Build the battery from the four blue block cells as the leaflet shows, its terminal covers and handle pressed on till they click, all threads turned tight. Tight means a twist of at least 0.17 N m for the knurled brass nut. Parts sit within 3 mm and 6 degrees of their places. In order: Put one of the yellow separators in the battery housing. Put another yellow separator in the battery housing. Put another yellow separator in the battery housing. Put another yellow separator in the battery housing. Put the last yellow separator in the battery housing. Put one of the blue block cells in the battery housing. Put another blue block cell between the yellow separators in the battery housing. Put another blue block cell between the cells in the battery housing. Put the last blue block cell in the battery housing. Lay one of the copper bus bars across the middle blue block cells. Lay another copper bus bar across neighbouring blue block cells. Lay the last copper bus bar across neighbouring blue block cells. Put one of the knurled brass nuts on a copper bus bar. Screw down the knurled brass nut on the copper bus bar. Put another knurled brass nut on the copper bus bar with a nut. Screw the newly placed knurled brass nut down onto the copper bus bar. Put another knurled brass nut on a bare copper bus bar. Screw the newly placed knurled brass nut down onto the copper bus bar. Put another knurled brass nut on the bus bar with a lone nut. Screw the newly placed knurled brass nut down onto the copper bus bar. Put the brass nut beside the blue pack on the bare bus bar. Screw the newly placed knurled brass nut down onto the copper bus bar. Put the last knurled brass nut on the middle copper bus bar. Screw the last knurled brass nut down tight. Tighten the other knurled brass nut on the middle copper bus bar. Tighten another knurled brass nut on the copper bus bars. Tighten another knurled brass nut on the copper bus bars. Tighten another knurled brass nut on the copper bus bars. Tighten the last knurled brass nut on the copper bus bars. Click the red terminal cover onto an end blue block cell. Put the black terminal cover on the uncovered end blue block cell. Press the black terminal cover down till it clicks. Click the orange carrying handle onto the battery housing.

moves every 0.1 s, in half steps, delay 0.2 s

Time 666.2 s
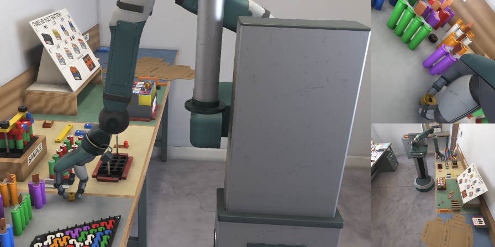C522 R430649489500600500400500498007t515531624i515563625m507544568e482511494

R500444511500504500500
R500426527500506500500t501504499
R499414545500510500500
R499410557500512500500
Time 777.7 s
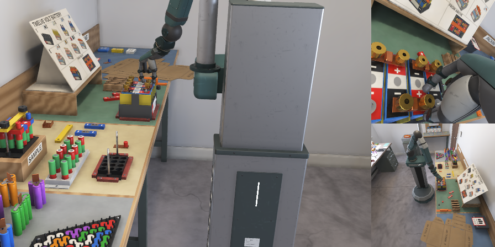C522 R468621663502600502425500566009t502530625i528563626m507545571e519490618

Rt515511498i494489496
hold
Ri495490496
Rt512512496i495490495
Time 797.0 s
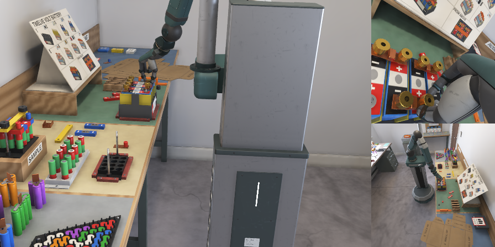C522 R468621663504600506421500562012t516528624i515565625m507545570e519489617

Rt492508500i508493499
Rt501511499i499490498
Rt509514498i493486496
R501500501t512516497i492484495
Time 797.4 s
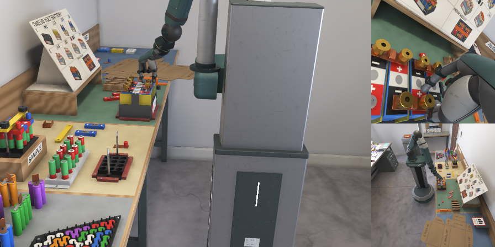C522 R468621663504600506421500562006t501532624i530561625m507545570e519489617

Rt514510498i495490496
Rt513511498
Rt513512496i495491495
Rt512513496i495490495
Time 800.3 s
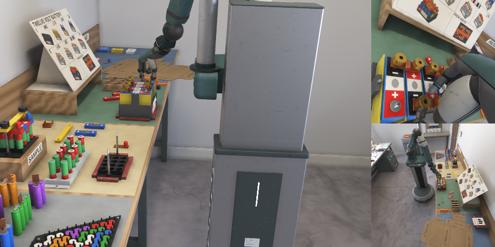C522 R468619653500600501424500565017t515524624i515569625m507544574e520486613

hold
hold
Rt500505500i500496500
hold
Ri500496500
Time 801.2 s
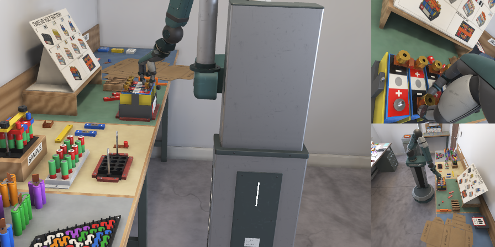C522 R467621653500600500424500565009t515530624i515565625m507544574e518488614

Rt500507498i501491498m500500498
Rt501513496i503485495m500500497
Rt501514496i503485495m500500497
Rt501514496i502485495m500500497
Rt501514496m500500497
Rt500510497i501489497m500500497
Rm500500497
Rt500511497m500500497
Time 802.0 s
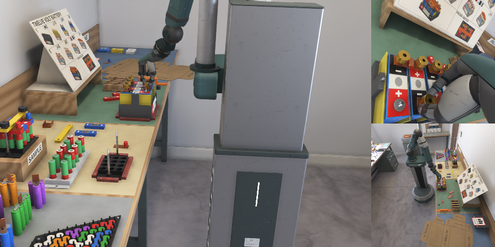C522 R467621653500600500424500565006t516532624i515562625m507544569e518488614

Ri502488496m500500497
Ri502487496m500500497
hold
Rt500512497m500501498
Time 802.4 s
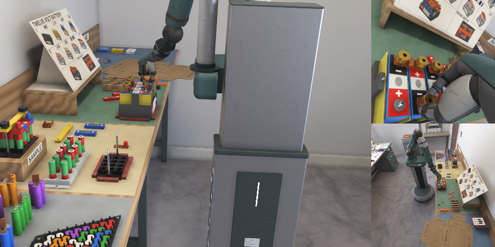C522 R467621652500600500424500565007t516532624i515563625m507544565e518488614

Ri502487496
Rt500512496
Rt500513496i502486496
hold
Rt501511497i502489497m500500501
Rt500497500i500502500m500500502
Rt499495500i501505500m500500503
Rt495496500i505503500
Rt490500500i510500500m500500502
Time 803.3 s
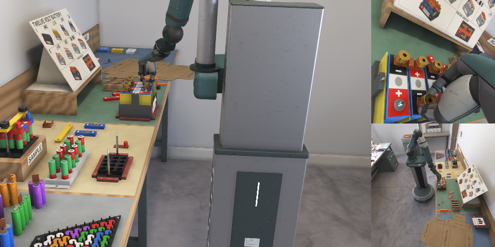C522 R467621652500600500424500565009t516531624i515564626m507545564e518488614

Rt487505500i512495500m500500502
Rt490507500i509494500
Rt498509500i503492499m500500502
Rt507513499i496487497
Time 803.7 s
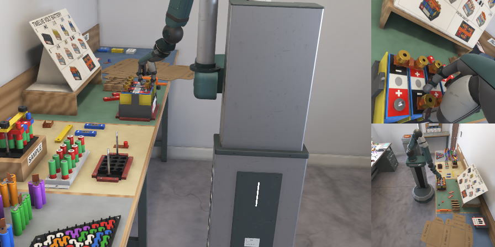C522 R467621652500600500424500565009t504531624i527564626m507545567e518488614

Rt512516497i493484495
Rt514511498i494489496
hold
Rt513511497i495490495m500500501
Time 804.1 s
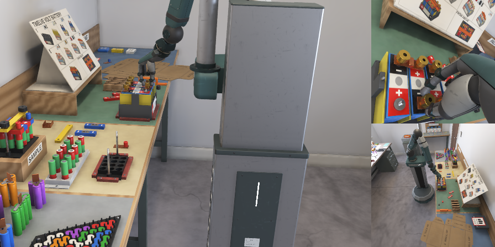C522 R468621652500600500424500565000t504537625i527556625m507545568e518488614

Rt513513496i495489495
Rt513514495i494489495
Rt513515494
Rt513516494i495487494
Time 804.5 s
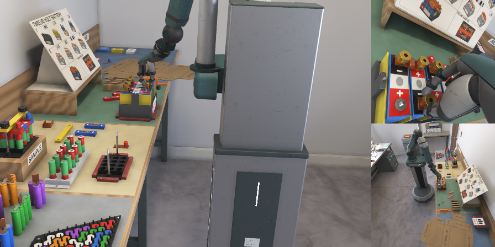C522 R467621652500600500424500565002t507534625i524558625m507545569e518488613

Rt513517494
Ri499485495
Rt508499500i499502500
Rt508497500i499505500
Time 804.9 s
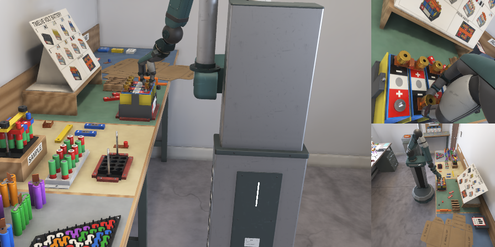C522 R467621652500600500424500565006t510532624i516561625m507545569e518488614

Rt506496500i499506500
Rt499497500i501504500
Rt491499500i507501500
Rt486504500i512496500
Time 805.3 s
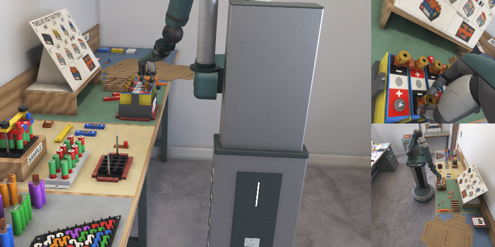C522 R467621652500600500424500565012t517529624i515566625m507545569e518488614

Rt486507500i512494500
Rt494508499i507492499
Rt504511499i499489498
Rt511515498i494485496
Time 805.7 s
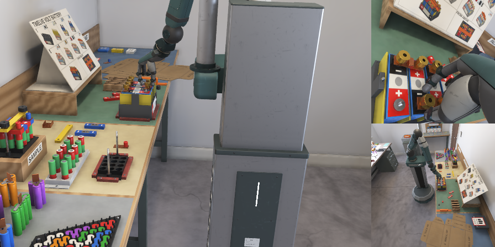C522 R467621652500600500424500565007t502532625i528563625m507545569e518488614

Rt512516497i493485495
Rt514511498i495490496
Ri495490496
Rt514512496i494490495
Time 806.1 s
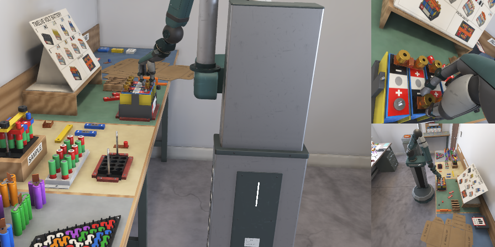C522 R468621652500600500424500565000t504536624i526556625m507545569e518488614

Rt512514495
Rt512515494i495489494
Ri496489495
Rt511517494i496488495
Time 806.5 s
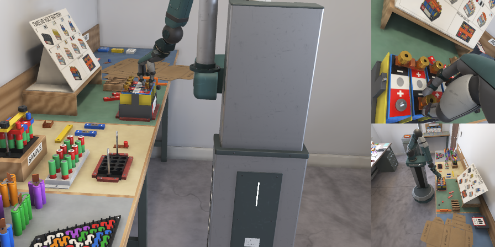C522 R467621652500600500424500565002t509534625i522557625m507545569e518488613

hold
hold
Rt506512496i500492497
Rt506501499i498503500
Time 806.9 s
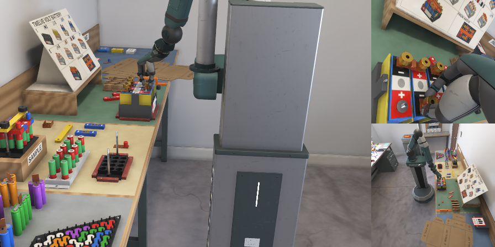C522 R467621651500600500423500564004t511532624i517559624m507545569e518488613

Rt501493500i497509501
hold
hold
Rt498498500
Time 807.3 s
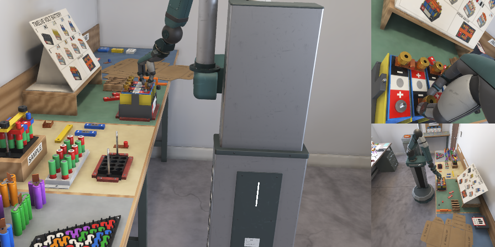C522 R467621652500600500424500565010t518530624i515565625m507545569e518488613

Ri500501500
R500500500t501500500i500499500
Rt499500500i500499500m500499503
Rm499499504
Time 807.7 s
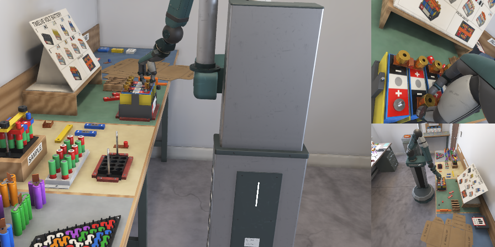C522 R467621653500600500424500565014t516527624i515568625m507545569e518488614

Rm499499504
R500488500t499497500i500502500
R496468499
R471464490500494500500
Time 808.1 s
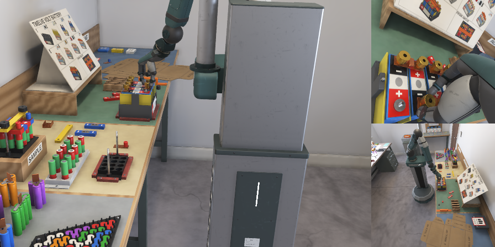C522 R467621652500600500424500565013t516527624i515567625m506543573e518488614

R435478473500486500500i500501500
R414496463500482500500
R414508461500482500500
R437518468500488500500
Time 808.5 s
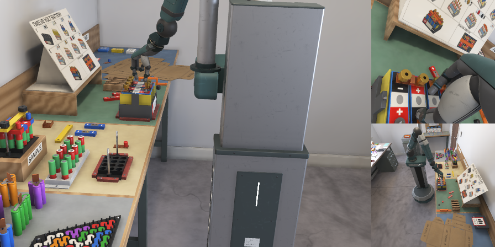C522 R459615649500600500420500560017t515524624i515569625m506543574e519485610

R468530481499494501500
R491528492
R498516496
hold
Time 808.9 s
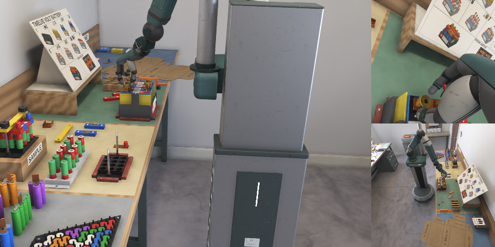C522 R448620644500600500416500554017t515524624i515569625m506543574e511490609

hold
hold
Rt500505500i500495500
hold
Ri500494500
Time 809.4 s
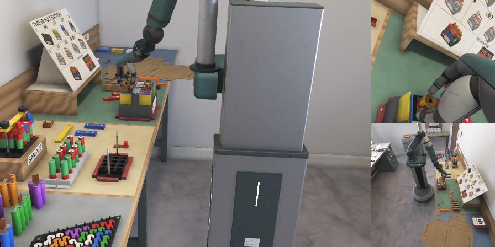C522 R448621644500600500416500554017t515524624i515569625m506543574e510491609

Rt500504500i500494500
Rt500504500i501494500
Rt500499500i500498499
Rt500505498i501493497m500500499
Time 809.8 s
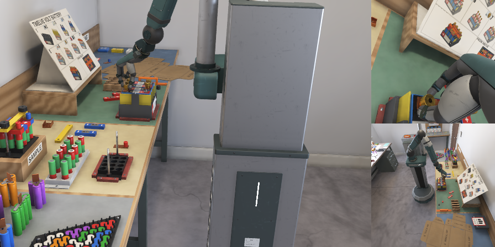C522 R448621644500600500416500554009t515529624i515563626m506543574e510491609

Rt501511497i502487496m500500497
Rt502515496i503484495
Rm500500497
Rt501515496m500500497
Rm500500497
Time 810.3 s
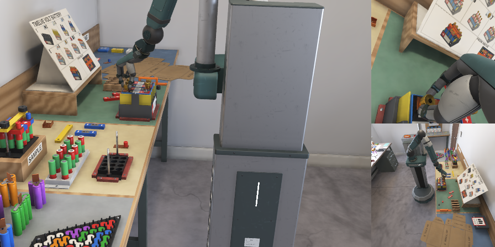C522 R448621644500600500416500554007t515530624i516561625m506544572e510491609

Rm500500497
Rt502514496i502484495m500500497
hold
Rm500500497
hold
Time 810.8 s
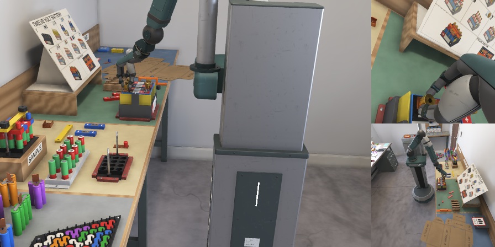C522 R448621644500600500416500554007t515531624i516561626m506544567e510491609

hold
Rm500501498
hold
hold
hold
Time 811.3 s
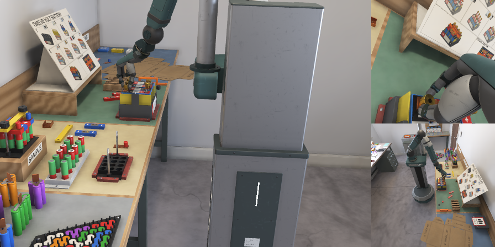C522 R448621644500600500416500554007t515531624i516561626m506544563e510491609

hold
Rt501508497i501492497m500500501
Rt500496500i500504500m500500502
Rt498496500i501504500m500500503
Rt494497500i506502500m500500503
Rt489502500i511498500
Rt487506500i512494500m500500502
Rt492507500i508493500
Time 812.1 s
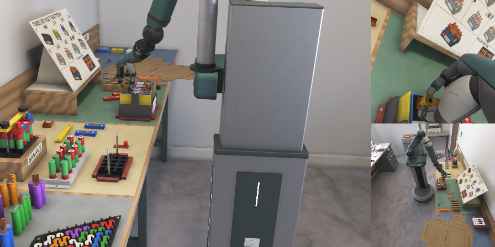C522 R448621644500600500416500554012t513527624i518564626m506545566e510491609

Rt500510500i500491499m500500502
Rt509513499i494487497
Rt513515497i492484494
Rt514510499i494490496
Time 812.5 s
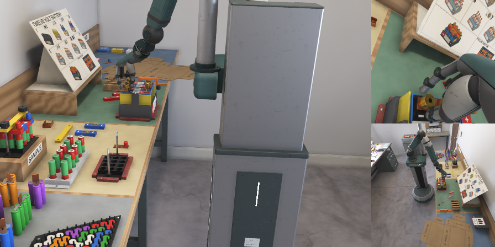C522 R448621644500600500416500554002t502534624i530557626m506545568e510491609

Rt514509498
Rt514510497i494489495
Rt513512496i494488494
Rt513514495m500500501
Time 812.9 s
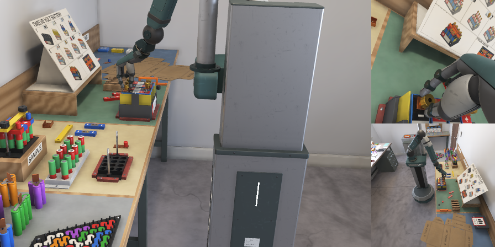C522 R448621644500600500416500554000t505535625i526555626m506545569e510491609

Rt513515495i495487494
Rt513516494i496486494
Rt512517494
hold
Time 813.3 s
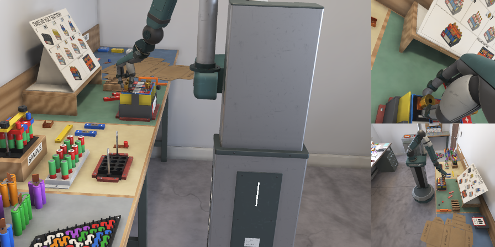C522 R448621644500600500416500554005t509532624i522558626m506545569e510491609

Rt504499500i497502500
Rt504496500i497505500
Rt503495500i498505500
Rt497497500i503503500
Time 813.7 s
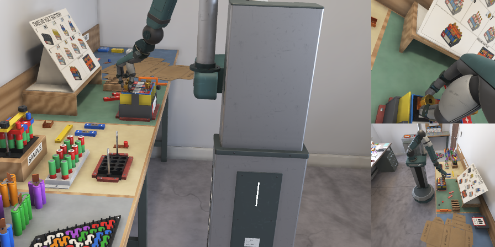C522 R448621644500600500416500554007t513531624i517561626m506545570e510491609

Rt490501500i509499500
Rt486505500i513495500
Rt488507500i512493500
Rt496509500i505492499
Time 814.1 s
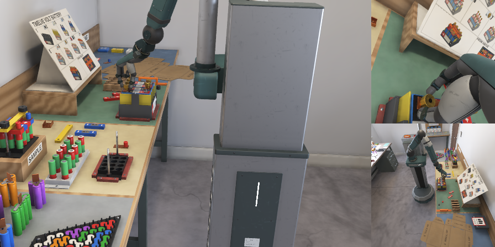C522 R448621644500600500416500554014t514526624i518565626m506545570e510491609

Rt506512499i497488497
Rt512515498i491484495
Rt515510498i493488496
Ri494490496
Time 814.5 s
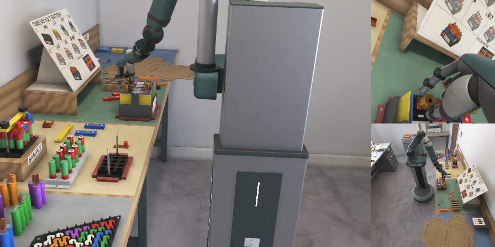C522 R448621644500600500416500554000t502535625i529555625m506545570e510491609

hold
Rt514512497i495489495
Rt514513496i494489494
Rt515514495i494488494
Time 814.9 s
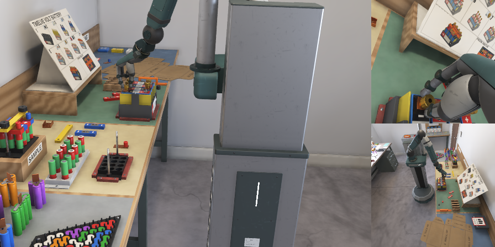C522 R448621644500600500416500554001t505534625i526555626m506545570e510491609

hold
Rt515516494
Ri499485494
Rt510499500i496503500
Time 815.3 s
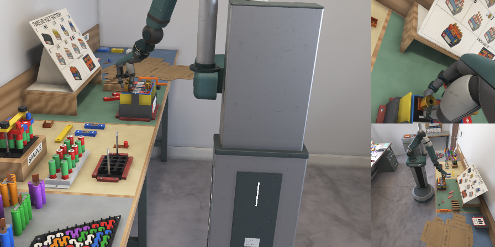C522 R447621643500600500415500553004t506532624i520558626m506545570e510491609

Rt509497500i497505500
Rt508496500i498506500
Rt500497500i502504500
Rt493499500i507501500
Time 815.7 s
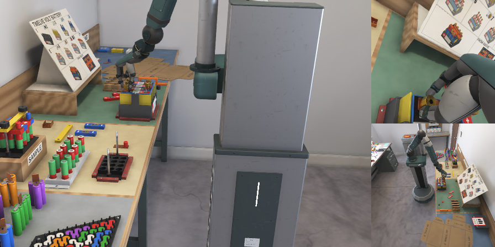C522 R447621643500600500415500553009t514529624i516562626m506545570e510491609

Rt487503500i512497500
Rt486507500i512493500
Rt492508500i507492500
Rt502510499i499489498
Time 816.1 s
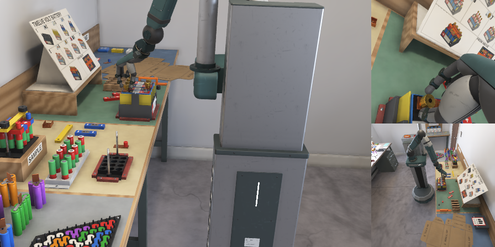C522 R448621644500600500416500554012t509528624i523565626m506545570e510491609

Rt510514499i493485496
Rt513515497i492485494
Rt514510499i494490496
Rt513510498
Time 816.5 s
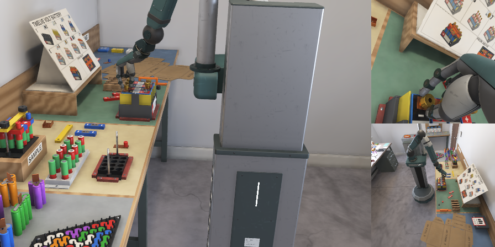C522 R448621644500600500416500554000t503535624i528554625m506545570e510491609

Rt513511497i494490495
Rt513512496
Rt513514495
R500498506500500500500t513515494i495488494
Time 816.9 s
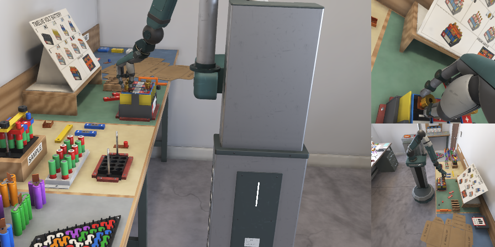C522 R448621643500600500416500554001t506534625i525555626m506545570e510491609

Rt513516494
R502498507
Ri499487495
Rt502496500i497506501
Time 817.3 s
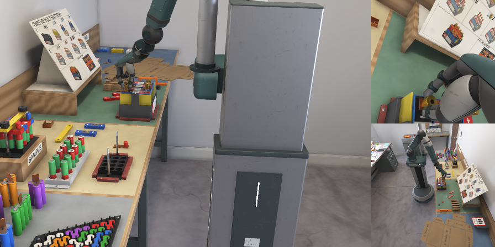C522 R447621643500600500415500553004t509532624i520557625m506545570e510491609

Rt498491501i497509501
Rt496491501i498509501
Rt492496500i504503500
Rt488501500i510499500
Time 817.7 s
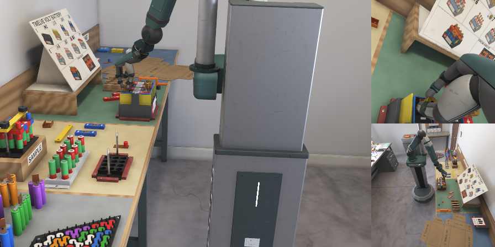C522 R447621643500600500415500553007t519531624i516562626m506545570e510491609

R499500499t486506500i513494500
Rt490508500i510493500
Rt498509500i503491499
Rt507512499i495487497
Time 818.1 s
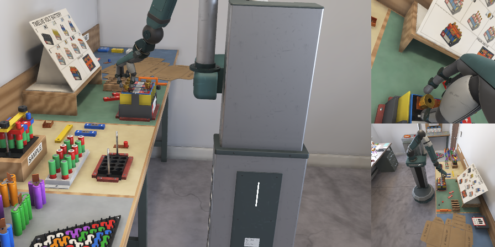C522 R448621644500600500416500554010t506529624i526563626m506545570e510491609

Rt512515498i491484495
Rt515510498i494490496
R501500501
Rt515511497i496490495
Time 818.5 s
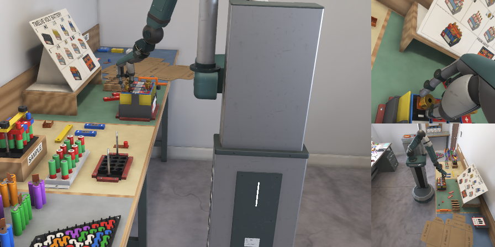C522 R448621644500600500416500554000t503535625i527554625m506545570e510491609

R500500503i495490495
Rt511514495i494489494
Ri494488494
Rt511516494
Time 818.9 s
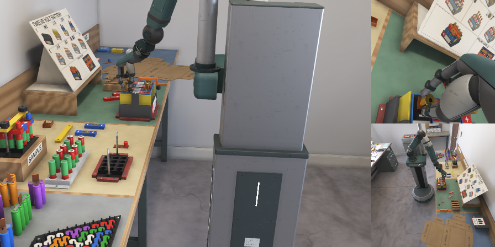C522 R448621643500600500415500553002t509533625i525555625m506545570e510491609

Ri497488495
hold
Rt497495500i496506501
Rt494488502i496510502
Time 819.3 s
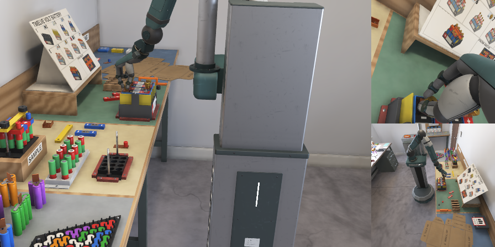C522 R447621642500600500415500553000t519536624i520555625m506545570e510491609

Rt494486502i497511501
R507500507t491491501i502505500
R501500501t489498500i508500500
Rt486504500i512496500
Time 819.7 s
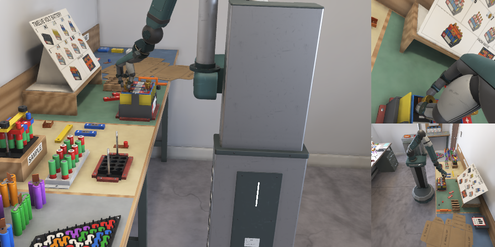C522 R447621643500600500415500553007t520531624i516562626m506545570e510491609

R499500499t487507500i512493500
Rt494509500i506492500
Rt504511499i498489498
Rt511515498i492485495
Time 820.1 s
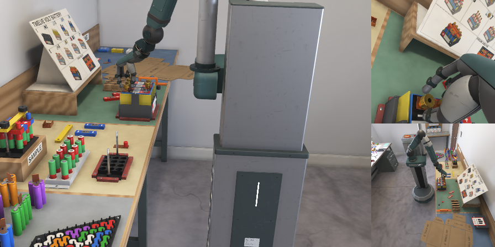C522 R448621644500600500416500554008t503530624i528561626m506545570e510491609

Rt513515497i492485494
R501498501t515510498i495490496
Ri495490496
Rt515511497i494490495
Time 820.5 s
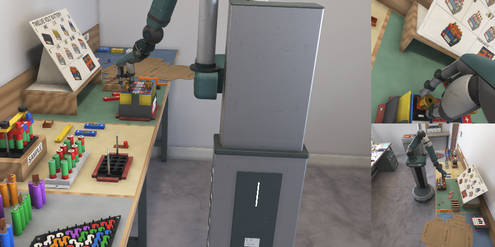C522 R448621644500600500416500554000t502536624i527553625m506545570e510491609

Rt514513496
Rt511514495i494489494
Rt511515494
hold
